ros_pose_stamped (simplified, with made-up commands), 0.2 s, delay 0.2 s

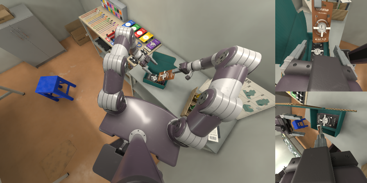R 505 -84 249, 2 61 -79, 25 -77 -59, 0. L 493 88 212, -3 -83 -55, -98 13 -13, 94. Base. Camera -4 22 895, 33 14 -93, 39 -92 0
right_pose: {position: {x: 0.5051, y: -0.0842, z: 0.2492}, orientation: {x: -0.939, y: -0.116, z: -0.051, w: 0.320}}
right_gripper: {position: 0.0004}
left_pose: {position: {x: 0.4932, y: 0.0880, z: 0.2118}, orientation: {x: 0.559, y: -0.681, z: 0.353, w: 0.314}}
left_gripper: {position: 0.0940}
base: {forward: 0.0000, left: 0.0000, turn_left: 0.000}

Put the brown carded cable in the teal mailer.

right_pose: {position: {x: 0.5029, y: -0.0419, z: 0.2410}, orientation: {x: -0.924, y: 0.007, z: -0.067, w: 0.376}}
